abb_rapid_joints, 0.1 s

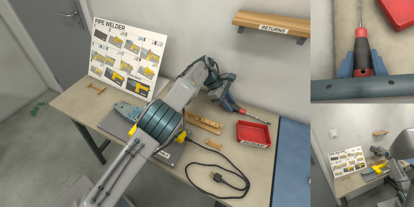R joints 8 51 25 56 -65 78 -70, 763 -104 11, 20 -67 -72, -98 -14 -14, 31. Torso joints 253. Camera 192 -193 567, 49 46 -74, 67 -74 -3
MoveAbsJ [7.7,51.5,25.4,56.2,-65.3,78.3,-70.5], vmax, fine, tool0;
g_MoveTo 31.4;
Set_torso [253.2];

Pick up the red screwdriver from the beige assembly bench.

MoveAbsJ [7.6,51.3,25.4,55.6,-65.1,78.8,-71.1], vmax, fine, tool0;
g_MoveTo 0.0;
